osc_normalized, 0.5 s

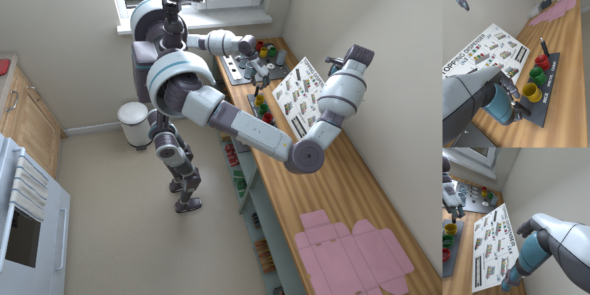R 724 -194 1230, 1 -1 -100, 64 77 0, 119, tips 21 -14 152, 30 130 154, 6 130 155. L 555 150 958, 4 -3 -100, -62 79 -4, 28, tips 21 -34 153, 30 -82 154, 5 -82 154. Base. Camera -134 -870 2012, 24 51 -83, 94 -34 7

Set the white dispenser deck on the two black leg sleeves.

[0.000, 0.000, 0.000, 0.000, 0.000, 0.000, -1.00, 0.000, 0.000, 0.000, 0.000, 0.000, 0.000, 0.000, 0.000, 0.000, 0.002, 0.004, 0.174, 0.000, 0.000, 0.000, 0.53, 0.000, 0.000, 0.000, 0.000, 0.000, 0.000, 0.000, 0.000, 0.000, 0.000, 0.000, 0.000]
